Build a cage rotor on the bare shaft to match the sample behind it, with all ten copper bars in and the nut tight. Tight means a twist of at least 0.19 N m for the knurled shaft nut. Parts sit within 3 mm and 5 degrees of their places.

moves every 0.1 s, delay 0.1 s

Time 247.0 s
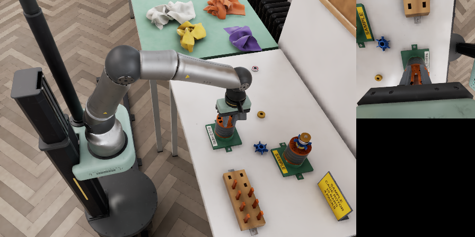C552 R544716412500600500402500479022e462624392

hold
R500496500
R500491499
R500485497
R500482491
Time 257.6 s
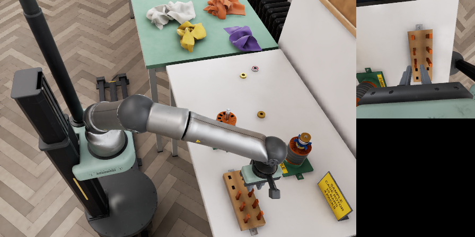C552 R558721350500600501402500479022e471642365

hold
R500500500
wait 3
R500503500
R500506500
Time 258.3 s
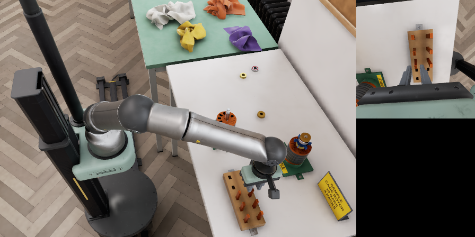C552 R558721350500600500402500479022e471642365

R500509500
R500509500
R500506500
hold
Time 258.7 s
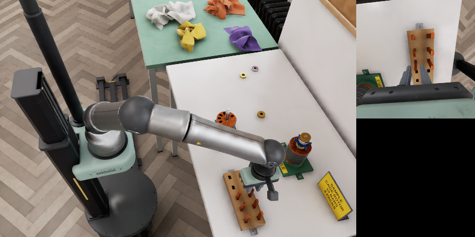C552 R558725350500600500402500479022e472643365

hold
R500500500500500500478
hold
hold
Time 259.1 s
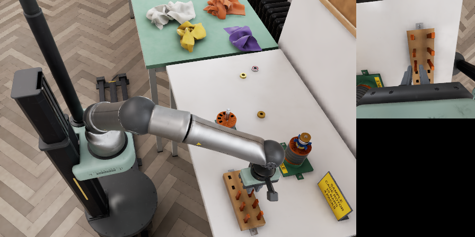C552 R558725350500600500402500479007e472643365

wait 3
R500496500
R500489500
R500474501
R499461503500502500500
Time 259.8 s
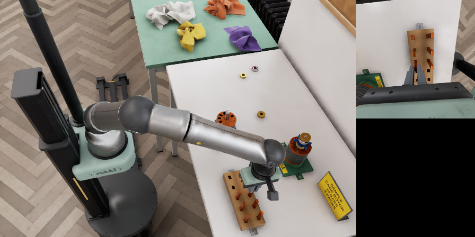C552 R558723350500600500402500479007e471642365

R495455513500507500500
R492453525500514500500
R487454541500522501500
R482460553500529501500
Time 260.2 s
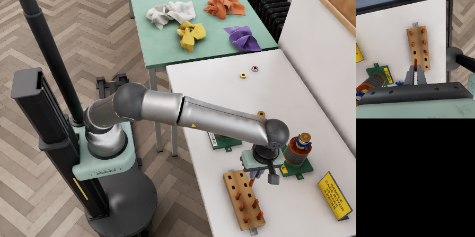C552 R556702358501600500400501495007e466632376

R480473560500533500500e478474535
R479486561500534500500
R479495560501534501500
R480499560501533501500
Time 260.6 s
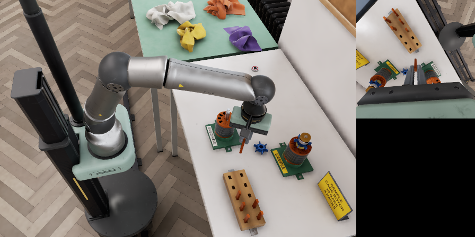C552 R548692381501600499407501537007e458624388

R482500555500531500500
R484500549500528500500
R486501540501522500500
R490504530501517500500
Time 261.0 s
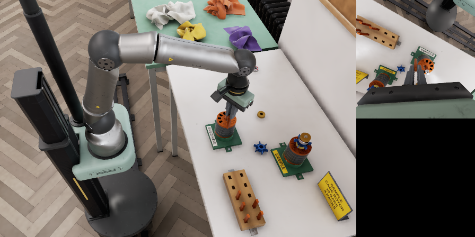C552 R539692408500600500438501578007e450618403

R494509519500511500500
R496511511500506501500
R498509504
R500506501
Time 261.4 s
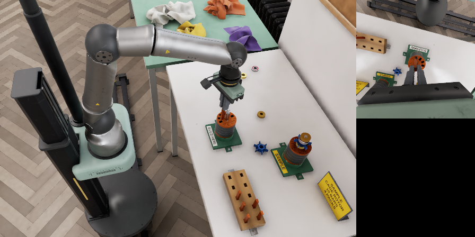C552 R537695415500600500449500586007e449617405

R500504500
R500503500
hold
hold
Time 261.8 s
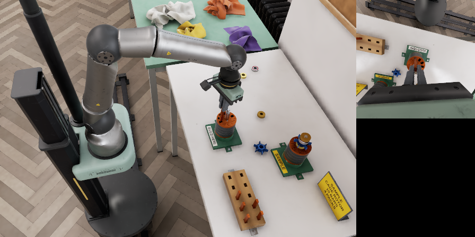C552 R537697416499600500450500586007e450618404

hold
R500501499
R500503499
R500504500
R500504500
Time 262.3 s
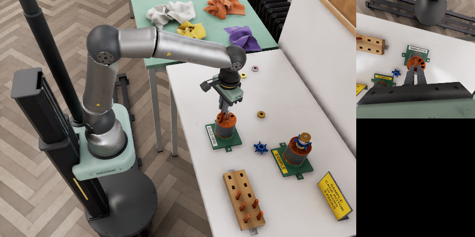C552 R537698415500600500450500586007e450618404

R500505500
R500505500
R500503500
hold
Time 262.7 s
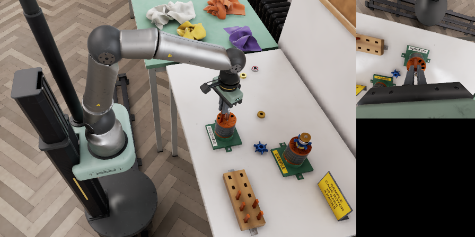C552 R537700415500600500450500586007e451618404

hold
R500507500
R500514500
R500518500
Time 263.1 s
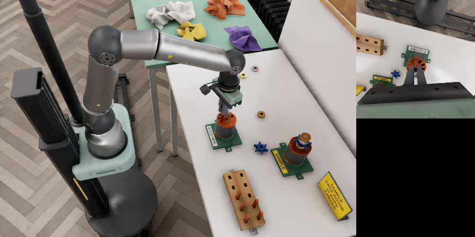C552 R537703415499600500450500586007e451618403

R500519500
R500520500
R500519500
R500516500
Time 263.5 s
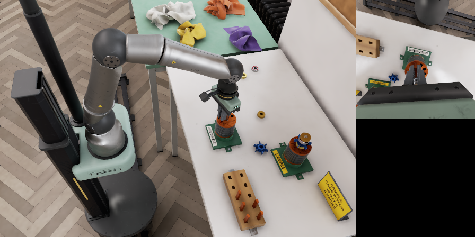C552 R537712415500600500450500586007e454619402

R500512500e504502495
R500507500e502501495
R500503500500500500515
hold
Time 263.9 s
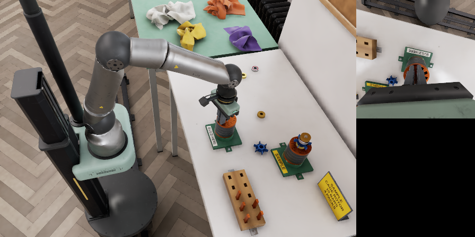C552 R537716415500600500450500586021e456620401

hold
hold
hold
hold
R500496500
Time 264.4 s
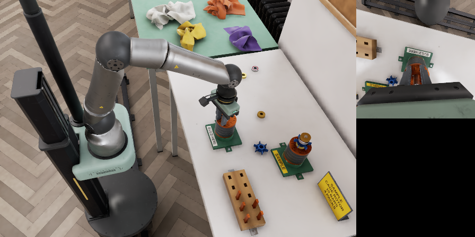C552 R537716415500600500450500586022e456620401

R500491500500501499500
R500485497500503499500
R501482492500506500500
R503487480500515501500
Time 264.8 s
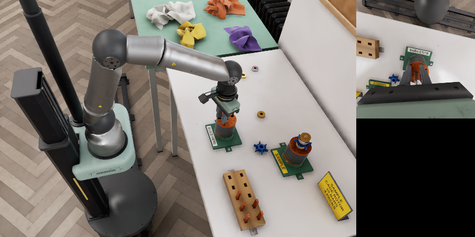C552 R537710414500600500454500589022e453619402

R505494469500525501500
R507499459500533500500
R507500453500538500500
R507501450500540500500
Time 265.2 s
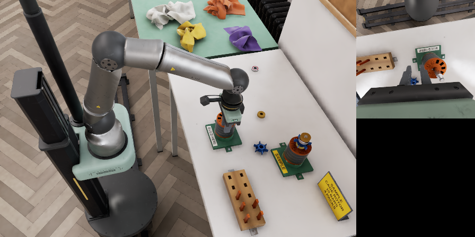C552 R540708397500600500500500600022e454620399

R508500450500540500500
R508500450500540500500
R508500450500540500500
R508500450499540500500e511509483
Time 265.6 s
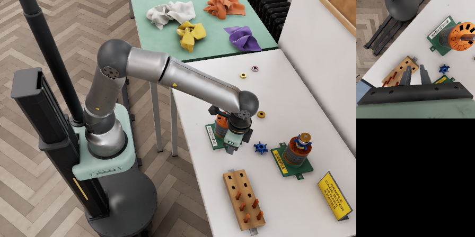C552 R542708377500600501552500586022e457622395

R508501450499540500500
R507506453500538500500
R507513458500534500500
R506523469499525499500
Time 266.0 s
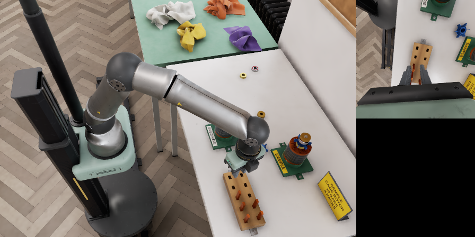C552 R545710356499600501591500542022e463626387

R504529479499517499500
R501523490500509500500
R500515496
hold
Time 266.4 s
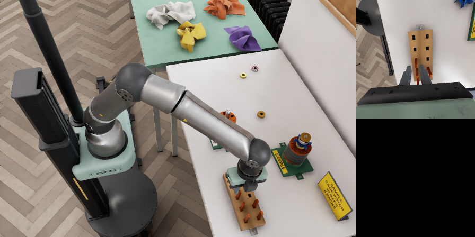C552 R547721348500600501598500521022e469631383

R500502500
hold
hold
R500503501
R500506501
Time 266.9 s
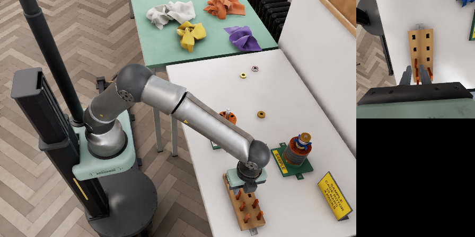C552 R547722348500600500598500521022e470631382

R500509500
R500509500
R500506500
hold
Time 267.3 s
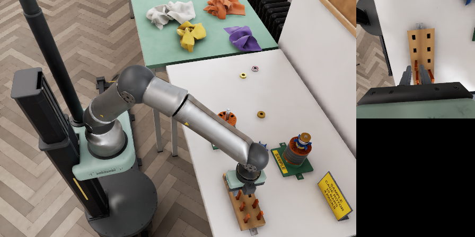C552 R547725348500600500598500521022e470632382

hold
R500500500500500500478
hold
hold
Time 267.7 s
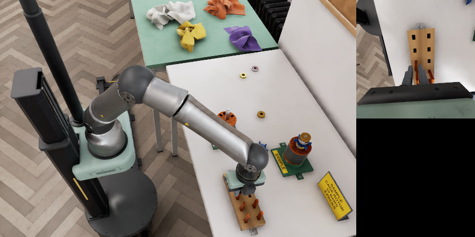C552 R547725348500600500598500521007e470632382

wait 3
R501496500
R500490500
R500477501
R500465502500499500500
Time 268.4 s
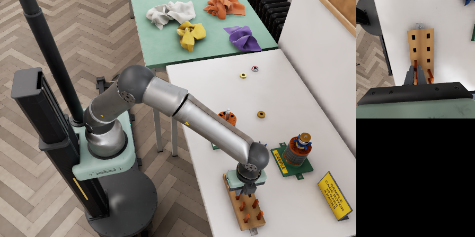C552 R547722348500600500598500521007e469631383

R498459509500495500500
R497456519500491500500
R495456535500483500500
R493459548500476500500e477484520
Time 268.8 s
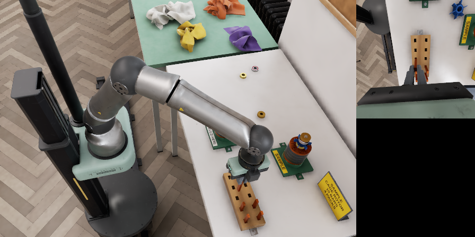C552 R546704354500600500595500531007e463625389

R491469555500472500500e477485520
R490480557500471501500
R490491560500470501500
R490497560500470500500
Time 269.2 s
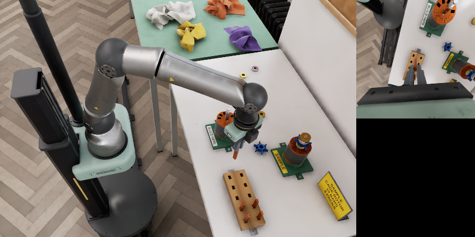C552 R542692379500600500573500568007e454619399

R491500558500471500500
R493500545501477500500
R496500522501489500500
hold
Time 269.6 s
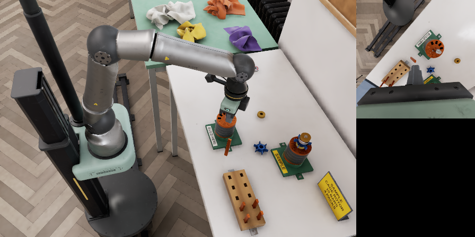C552 R539692400500600500544500590000e450617404

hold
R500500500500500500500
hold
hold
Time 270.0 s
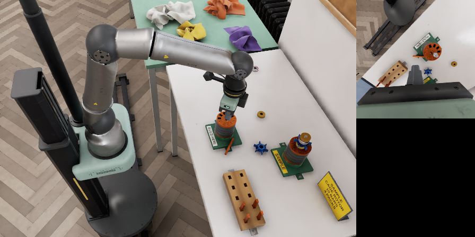C552 R539692401501600500542500591000e449617405

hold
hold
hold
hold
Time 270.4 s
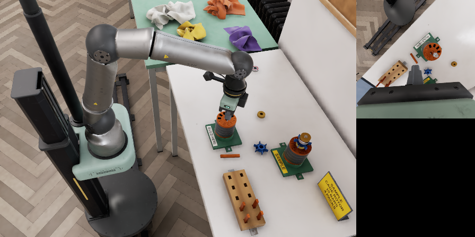C552 R539692401501600500542500591000e449617405

R501500500500499501522
R502500499501498503500
R504504498503495506500
R507511496504492510500
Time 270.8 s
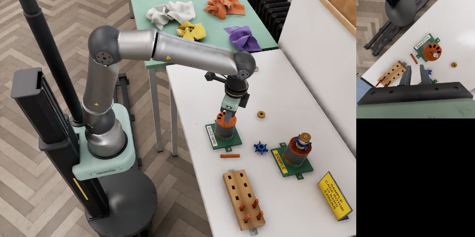C552 R540692401496600502538500592022e453619403

R510523494504488515500
R512533493505486518500
R514539493505486518500
R514542492503486518503
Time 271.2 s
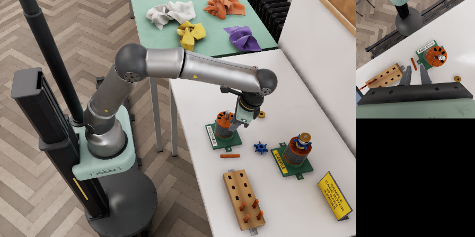C552 R544703398474596506522500598022e468626396

R513543493502487517500
R512543493501489515500
R510542494500491512500
R508540496500493509500
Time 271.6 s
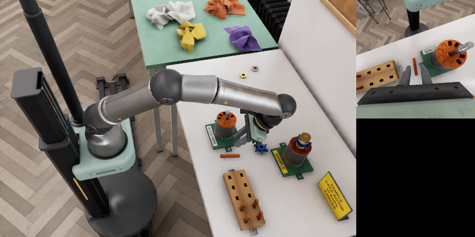C552 R550722395450587502504500600025e490644391

R506534498500495506500
R504527499500497504500e514521497
R502517499
R501508499
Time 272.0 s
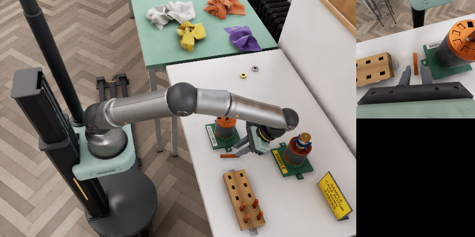C552 R552736394442582499497500600025e501658390

R500503500
R499503500
hold
R500501500
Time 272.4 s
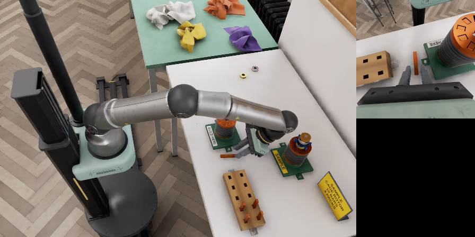C552 R552737394443582498497500600025e501658390

hold
R500500500500499500500
hold
hold
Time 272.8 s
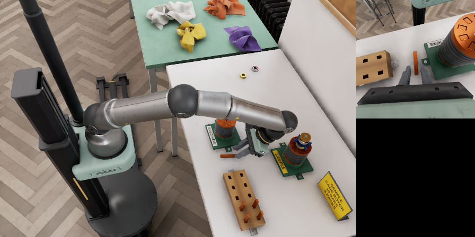C552 R552737394443582498496500600025e501658390

R500503500
R500507500
R500510500
R500511500
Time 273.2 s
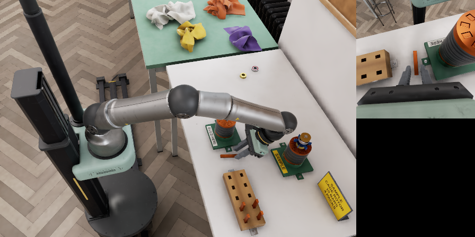C552 R552740394443582498496500600025e501659390

R500508500
hold
hold
R500500500500501500475
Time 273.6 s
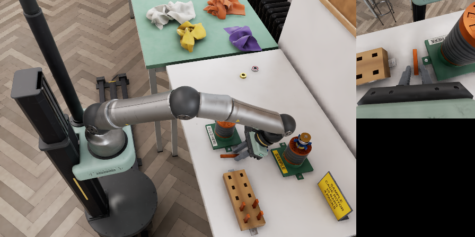C552 R552742394443582498496500600025e502660390

hold
R500500500500500500500
hold
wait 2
R500495500
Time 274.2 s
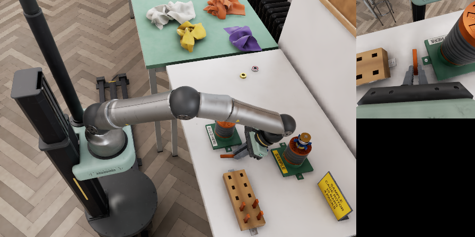C552 R552742394443582498497500600011e502660390

R500489500
R500476500500500499500
R501464500500499498500
R501459499500498494500
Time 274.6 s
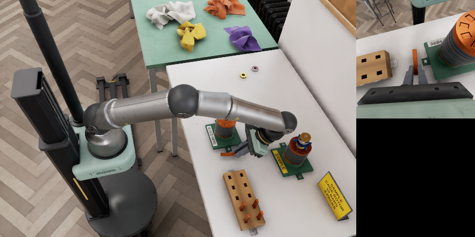C552 R552737394443582498497500600011e500657390

R502462499501497490500
R502473498501495486500
R503486497502494482500
R505495497503493480500e468472494
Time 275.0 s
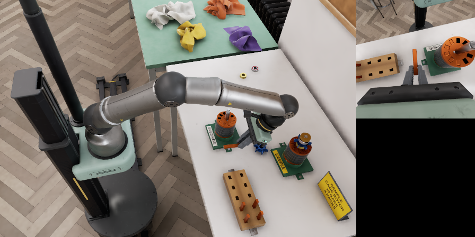C552 R553721393459591496490500600011e488642391

R506499497503493480500e469476493
R507501498503493480500
R507501499504493479500
R507501498505493479500
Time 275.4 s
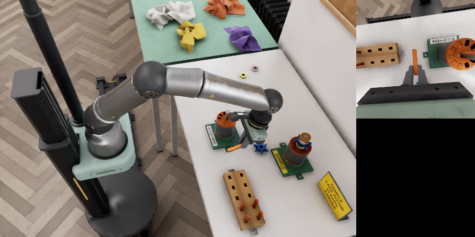C552 R556720392490599498480500598011e474632389

R506501498506493480500
R505501498506494480500
R504501498506494480500
R504502498507493481500
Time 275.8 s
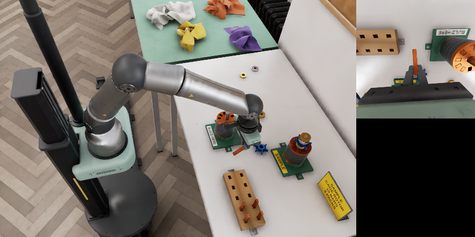C552 R558721391517598505471500596011e465627388

R504502498508493481500
R504502498509493481500
R504502498509493481500
R505502497509493481500e482518449
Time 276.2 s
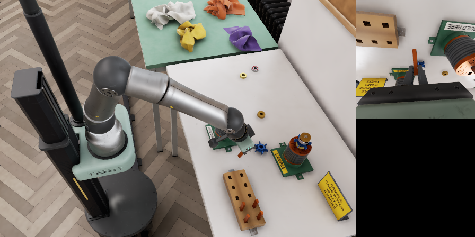C552 R560722390546586520460500592011e454626376

R505501498509493482500
R505500498510493483500
R505501499510494484500
R503504498508496487500
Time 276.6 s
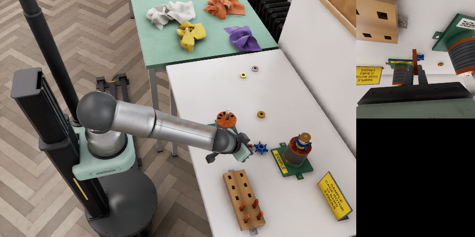C552 R562723389564568536451500587011e446641351

R502508499505497491500
R501511500
R501513500501499499500
R501509501
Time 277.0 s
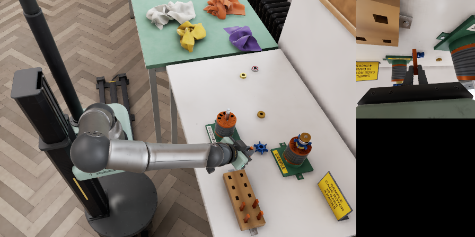C552 R563726389570558543448500585011e445650342

R500504500
R499502500
R500502500
R500502500
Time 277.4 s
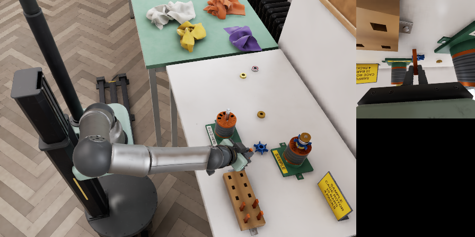C552 R563728389569558543447500585011e445652340

R500502500
hold
hold
hold
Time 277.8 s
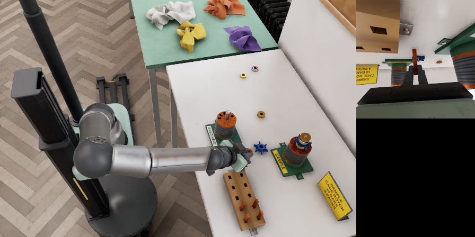C552 R563729389569558543447500585011e446653340

R500500500500500500520
hold
hold
hold
hold
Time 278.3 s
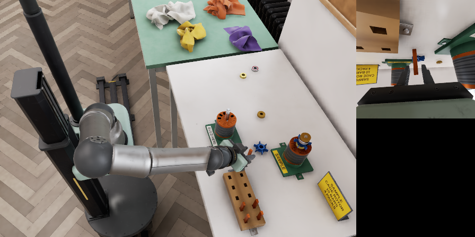C552 R563729389569558543447500585031e446653340

hold
hold
R500496500
R500490500
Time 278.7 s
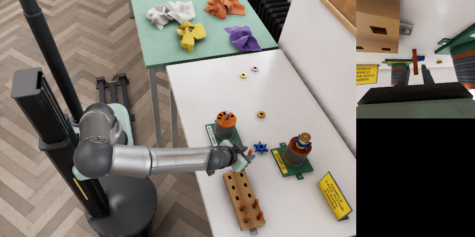C552 R563729389569558543447500585031e446652340

R500483500
R500480500500502501500
R500485500498507503500
R500494500496512507500
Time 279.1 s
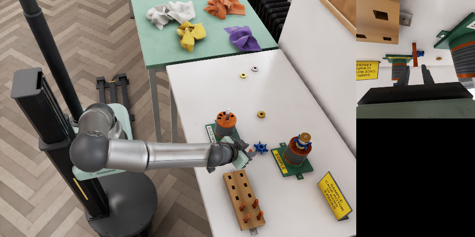C552 R563722389570559541450500586031e444644347

R501499501496517510500
R500500500495521512500
R499499500496522513500e516460580
R500497500497520512500e514473570
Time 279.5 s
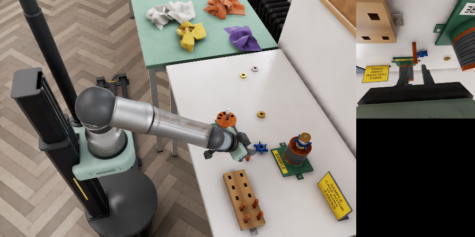C552 R563721389567572518475499597031e450625376

R500498499498519511500
R500498500499518511500e511490547
R500498500500519512491e512496534
R500499498501525515500
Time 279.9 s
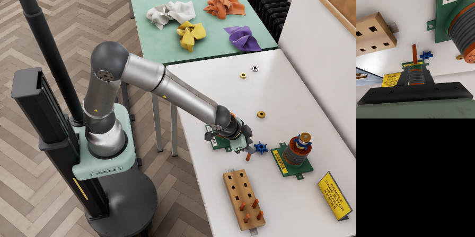C552 R563720389557582499503499600031e456621397

R500498501503530518500e522505522
R500499501505532519500
R500500499507533519500
R501500501510531517500
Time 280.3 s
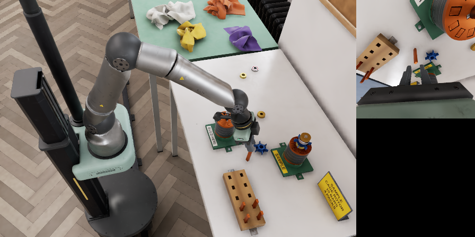C552 R563720389529595486546499589022e467624403

R501500501511529514500
R500501501510524511500
R501503502509519509500
R500505500507514506500
